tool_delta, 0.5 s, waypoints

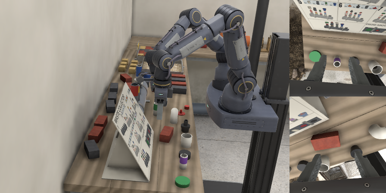R 119 686 1602, 23 97 -8, 38 -1 93, 65. L 88 608 1290, 0 100 0, 7 0 100, 43. Base. Camera 859, 2 38 92, 100 -5 0

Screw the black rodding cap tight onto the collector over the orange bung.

R442427554485514418500 L500500500 B500500500
